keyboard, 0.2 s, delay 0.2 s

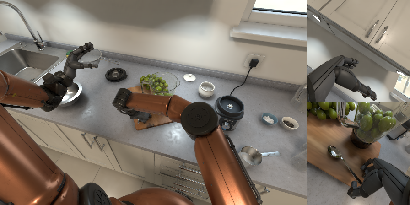R -75 642 447, -32 93 16, 95 31 11, 23, tips 14 17 91, 13 68 88, 5 36 62, -8 34 55. L -224 309 496, 94 -14 31, 34 34 -88, 81, tips 13 10 103, 18 -89 104, 3 -89 105, -11 -90 102. Camera 660, 0 75 66, 100 0 0

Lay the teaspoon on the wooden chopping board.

R> x1 index 0 -3 2
